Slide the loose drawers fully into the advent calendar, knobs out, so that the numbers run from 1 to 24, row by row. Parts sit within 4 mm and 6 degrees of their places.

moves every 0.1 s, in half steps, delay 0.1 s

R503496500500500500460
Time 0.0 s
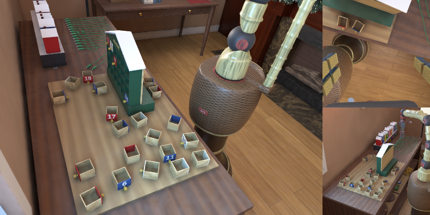C541 R489584541500600500428500570132e591502522

R506510495500502500460
R510530490500504500460
R514560482500510500500
R518586474500516500460
R520608467500520500460
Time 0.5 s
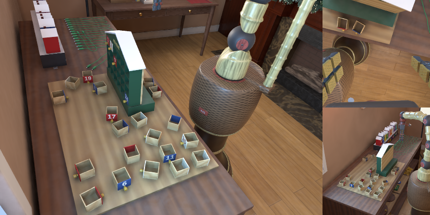C541 R490593538500600500432500573121e591503522

R523618465500524500460
R523618465498528501460
R523618465498530501460
R523618465498530501500
R523620465500530500500
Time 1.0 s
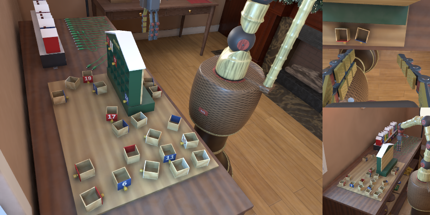C541 R495623529500600500451500587075e587505521

R523620465501530502500
R522620463501530502500
R523616465498526501500
R522612466498522501500
R516594472498518501500
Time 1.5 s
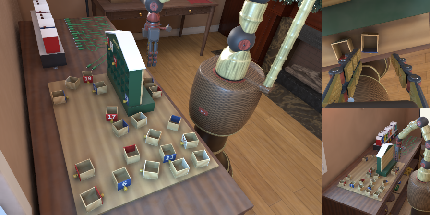C541 R500655520501600500474500597059e575511520

R514572479498512501500
R510540487
hold
R504498499
hold
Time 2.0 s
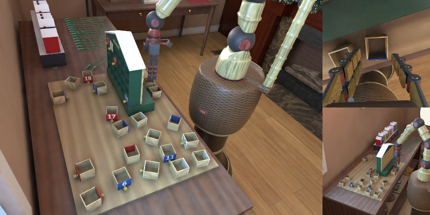C541 R502668516500600500481500598059e566517518

hold
hold
hold
R503494500
hold
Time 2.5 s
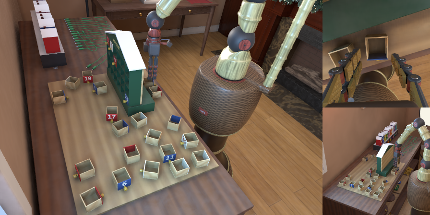C541 R502668516500600500481500598059e566517518

hold
hold
hold
R496508501501500502500
R490520500
R487540500
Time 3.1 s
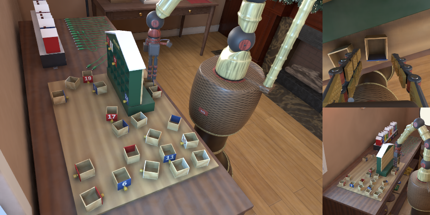C541 R501669516500600500481500598059e565517518

R489550499500498500500
R496548501
R503534500500498500488
R506516501
R503504500500500503500
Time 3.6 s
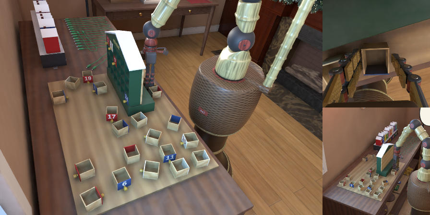C541 R499680516501600500480500598059e555523518

hold
R503498500
hold
R502494499
R502474499
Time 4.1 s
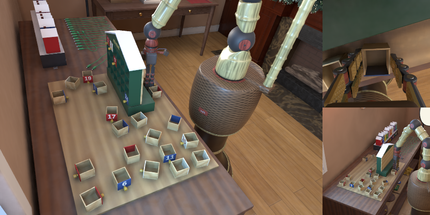C541 R499681516500600500480500598049e555523518

R503450498500502500496
R511418489500506500500
R524400472500512500500
R539406440502518499500
R556428412500520497500
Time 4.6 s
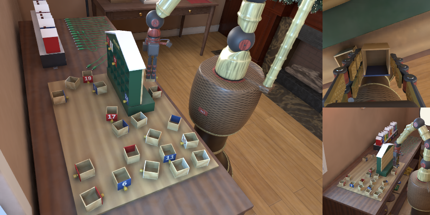C541 R501664512499600500486499599049e567516517

R560452391500522497500
R554466383499524498500
R542482374498526497500
R530498371496526498500
R511516370496526498500
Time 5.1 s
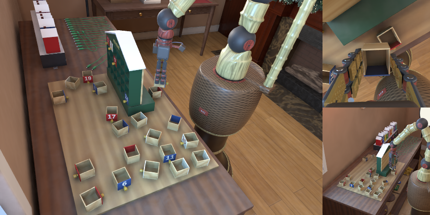C541 R514655483500600502507498600049e581510510

R500530372497526500500
R489544375497524500500
R491556386497522500500
R495576421497518500500
R498588458496514501500
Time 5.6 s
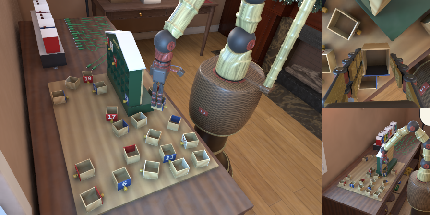C541 R512665452501600502527498596049e570517494

R500574487
R500548500
R501526502
R501514502500500500510
R501506502
